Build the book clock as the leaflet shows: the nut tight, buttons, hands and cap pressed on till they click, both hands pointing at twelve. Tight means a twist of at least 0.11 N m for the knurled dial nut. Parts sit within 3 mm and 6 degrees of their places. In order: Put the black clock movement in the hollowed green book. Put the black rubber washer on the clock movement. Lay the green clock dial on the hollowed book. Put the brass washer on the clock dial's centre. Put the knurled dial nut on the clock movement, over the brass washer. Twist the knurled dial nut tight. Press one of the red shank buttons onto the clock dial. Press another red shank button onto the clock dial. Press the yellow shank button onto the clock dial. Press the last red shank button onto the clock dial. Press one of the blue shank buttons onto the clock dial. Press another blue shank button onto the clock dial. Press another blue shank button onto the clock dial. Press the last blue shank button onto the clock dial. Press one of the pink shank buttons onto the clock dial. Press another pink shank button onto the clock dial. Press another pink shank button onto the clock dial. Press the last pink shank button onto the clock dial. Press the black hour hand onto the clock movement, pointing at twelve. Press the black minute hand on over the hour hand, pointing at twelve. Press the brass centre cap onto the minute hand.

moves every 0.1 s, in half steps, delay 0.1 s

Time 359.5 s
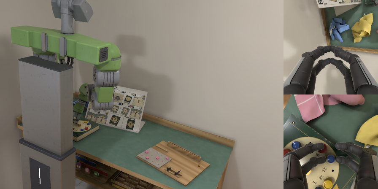C522 R402746698466594496490500599028t518477631i518521630m482521630r482479630e448661632 L381660751524585546446551433000t519504646i518495645m482495646r482504646e375652660

R506478494m500504501r500494501
R513454495t500500499m500499500r500499500
R538446489500498500500r500502499
R571454483500496500500
R597468475500492500500r500502500
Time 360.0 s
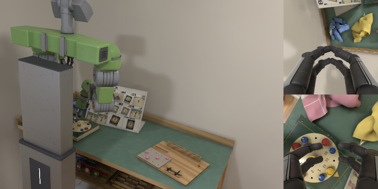C522 R407737696466594496489500599034t518475630i518525630m482525631r482474631e450659628 L381660751524585546446551433000t519504646i518495645m482495646r482504646e375652660

R608476471498492501500
R611484467498492501500
R610490462499492498500
R608494459499492498500
R609496456499492498500
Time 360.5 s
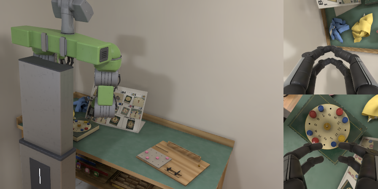C522 R438732687466594494482499598034t518475630i518525630m482525631r482475631e464658615 L381660751524585546446551433000t519504646i518495645m482495646r482504646e375652660

R608498455497492499500
R606500451497490499500
R605502449499490498500
R605504445499492498500
R602504441499492498500
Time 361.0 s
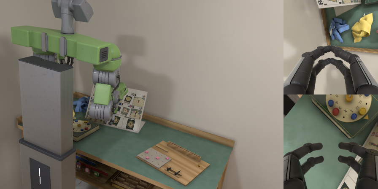C522 R466732675467594491475500597034t518475630i518525630m482525631r482475631e472658606 L381660751524585546446551433000t519504646i518495645m482495646r482504646e375652660

R599506439499492498500
R597508436499492498500
R597510433499492498500
R595512429499492498500
R593514429499492498500
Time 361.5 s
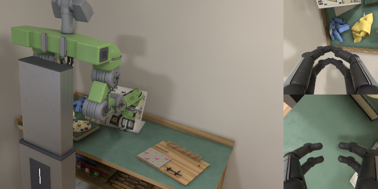C522 R491734659467594490468499595034t518475630i518525630m482525631r482475631e477660598 L381660751524585546446551433000t519504646i518495645m482495646r482504646e375652660

R589516426499492498500
R588516425499492498500
R586520421499492498500
R582524419499490498500
R575528423499492498500
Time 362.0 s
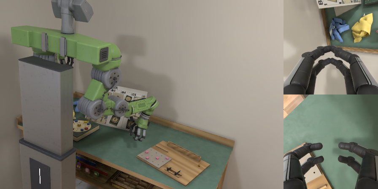C522 R514739639468594487461499592034t518475630i518525630m482525631r482475631e481663593 L381660751524585546446551433000t519504646i518495645m482495646r482504646e375652660

R567532428499494498500
R553534441499494498500
R535536461
R519528477
hold
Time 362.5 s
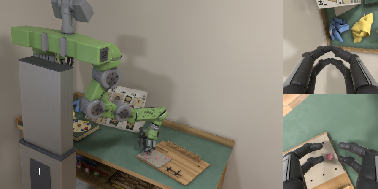C522 R526748626468594486458499591034t518475630i518525630m482525631r482475631e485668592 L382660751524585546446551433000t519504646i518495645m482495646r482504646e375652660

R501502497
hold
hold
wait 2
R499500498
hold
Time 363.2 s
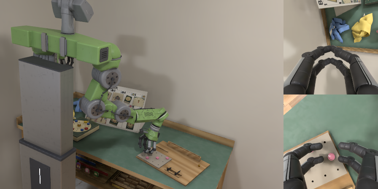C522 R526748626469594486458500591034t518475630i518525630m482525631r482475631e485669592 L382660751524585546446551433000t519504646i518495645m482495646r482504646e375652660

hold
R500502500m500499500r500501500
R500512500t500505500i500494500m500494500r500506500
R500522500t500511500i500489500m500488500r500512500
R502518499t500511500i500488500m500488500r500512500
R499510498t500508500i500495500m500495500r500505500
R499504498t500504500i500495500m500500499r500500499
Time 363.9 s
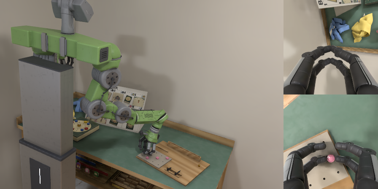C522 R526752626469594486458500591012t518486630i518514631m482516631r482484631e486670592 L382660751524585546446551433000t519504646i518495645m482495646r482504646e375652660

Rt500497498i500495497m500492496r500508496
Rt500502495i500486491m500483490r500517490
Rt500509492i500480485m500475484r500525484
Rt500510493i500483488m500474483r500526483
Rt500506496i500490494m500475483
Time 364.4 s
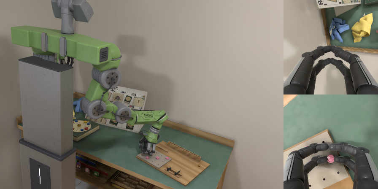C522 R526752626469594486458500591000t518490626i518502623m482515630r482484630e486670592 L381660751524585546446551433000t519504646i518495645m482495646r482504646e375652660

Rt500505497i500491495m500476484r500525484
R499498498i500492495m500476485r500524485
R499492498t501504498m500477486r500523486
R497484499500498500500t501503499i500494496m500478487r500522487
R490476511500496500500m500479487r500521487
R479468524500494500500t500502499i500495496m500480488r500520488
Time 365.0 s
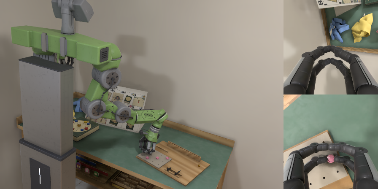C522 R525749627469594485457500590000t519490626i518502625m482515630r482485630e485669592 L382660751524585546446551433000t519504646i518495645m482495646r482504646e375652660

R459470545500488500500i500496497m500481489r500520489
R440478564500482500500t500501499r500519489
R428482575501478502500t500501500i500497498m500482490r500518490
R422484576501476502500
R417486575501476502500i500498498
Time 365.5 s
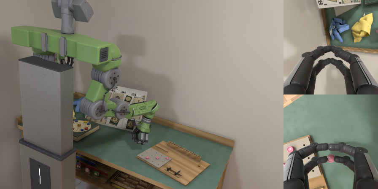C522 R510743644473594480442500582000t519489626i518502625m482515630r482485630e481666597 L381660751524585546446551433000t519504646i518495645m482495646r482504646e375652660

R412488571501476502500t500501499m500483490
R410488568501476502500r500517490
R405490563501476502500
R403490560501476502500
R400492555501476502500m500482490r500518490
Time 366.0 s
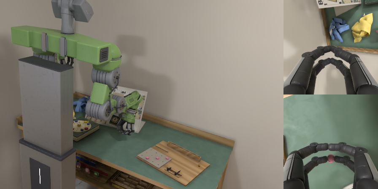C522 R488741660477594475427501568000t519489626i518502624m482515630r482485630e477664604 L381660751524585547446551433000t519504646i518495645m482495646r482504646e375652660

R397492550501476502500i500497498m500482489
R396494543501476502500
R392496538501476502500
R392496534501476502500
R392496529501476502500
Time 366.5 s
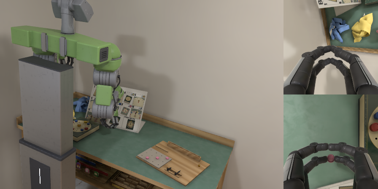C522 R458740673484594469412501548000t519489626i518502624m482515630r482485630e467662617 L381660751524585547446551433000t519504646i518495645m482495646r482504646e375652660

R392500525502476503500
R397502519502478503500
R408504513501482502500
R427508506501486502500
R448512503501490502500
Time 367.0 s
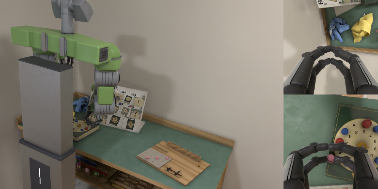C522 R433741678490594467405501531000t519489626i518502624m482515630r482485630e456660626 L381660751524585546446551433000t519504646i518495645m482495646r482504646e375652660

R475508501
Re499534491
Re505534488
Re503528489
R501498497
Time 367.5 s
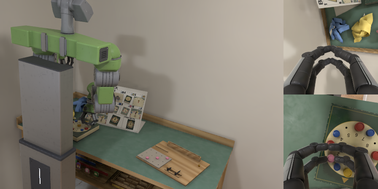C522 R429742679490594467404500529000t519489626i518502624m482515630r482485630e454662627 L381660751524585546446551433000t519504646i518495645m482495646r482504646e375652660

hold
hold
R501506497
R502512499
R502514499
R501516497
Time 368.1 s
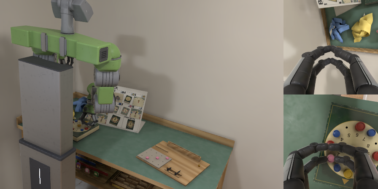C522 R429743679490594467404500529000t519489626i518502624m482515630r482485630e454664627 L381660751524585546446551433000t519504646i518495645m482495646r482504646e375652660

R501518497
R501516497
R501512497t500502499m500482490r500519490
Ri500496498m500481490r500520490
Rt500503499i500496497m500481489r500520489
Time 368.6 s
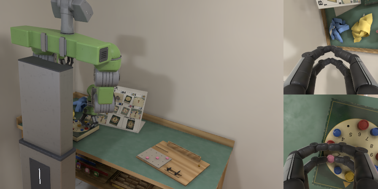C522 R429746679490594468404500529000t519489626i518502624m482515630r482484630e454665628 L381660750524585547446552433000t519504646i518495645m482495646r482504646e375652660

hold
hold
hold
R501506497t500501500i500498498m500484491r500518491
R501504497t500495502i500508503m500494497r500508497
R501502497t500488504i500519505m500506500r500496500
